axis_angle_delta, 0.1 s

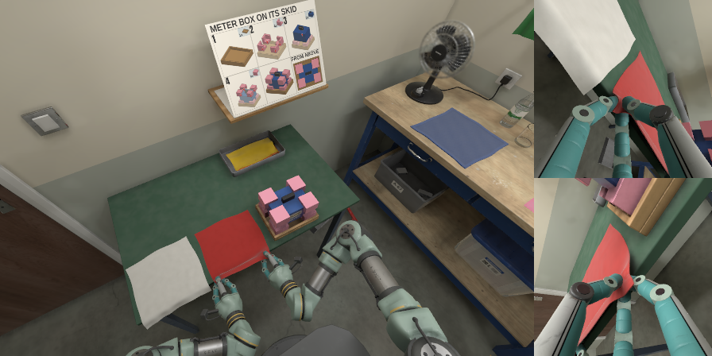R 514 -96 17, 94 0 -34, -34 0 -94, 0, tips 0 -9 148, 5 6 148, -6 5 149. L 520 104 15, 94 0 -34, 34 0 94, 2, tips 0 7 148, 7 -6 148, -9 -7 149. Base. Camera 223 69 993, 51 -29 -81, -50 -87 0

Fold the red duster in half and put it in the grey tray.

right position: 0.2 0.0 1.0; gripper: 0.0; thumb: 0.0 1.2 -0.6; index: -1.1 -1.0 -0.8; middle: 1.4 -1.0 -0.9
left position: 0.2 0.0 1.0; gripper: 0.0; thumb: 0.0 -1.2 -0.6; index: -1.3 1.0 -0.9; middle: 1.4 1.0 -0.9
base: 0.0 0.0 0.0
